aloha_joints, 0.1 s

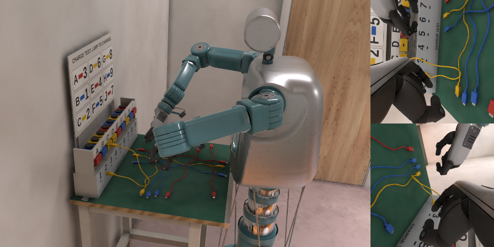R joints 97 29 -114 107 43 -25 2, 504 -4 128, 57 6 -82, -10 99 0, 10, tips 17 29 106, 18 64 108, 6 43 74. L joints 87 34 -115 132 19 -97 69, 420 163 104, 26 51 -82, -89 46 0, 10, tips 17 -29 106, 17 -65 108, 7 -43 74. Torso joints 317. Base. Camera 155 1277 847, 13 -89 -43, -98 -17 5
[1.526, 0.586, -2.001, 2.310, 0.338, -1.688, 1.202, 0.10, 0.017, -0.029, 0.106, 0.017, -0.065, 0.108, 0.007, -0.043, 0.074, 1.697, 0.506, -1.990, 1.867, 0.755, -0.438, 0.026, 0.10, 0.017, 0.029, 0.106, 0.018, 0.064, 0.108, 0.006, 0.043, 0.074, 0.317, 0.000, 0.000, 0.000]

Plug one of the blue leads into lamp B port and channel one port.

[1.469, 0.486, -1.958, 2.292, 0.418, -1.893, 1.349, 0.10, 0.016, -0.029, 0.106, 0.017, -0.065, 0.107, 0.007, -0.043, 0.074, 1.656, 0.526, -2.015, 1.837, 0.719, -0.384, 0.002, 0.10, 0.017, 0.029, 0.107, 0.017, 0.065, 0.108, 0.006, 0.043, 0.075, 0.317, 0.000, 0.000, 0.000]
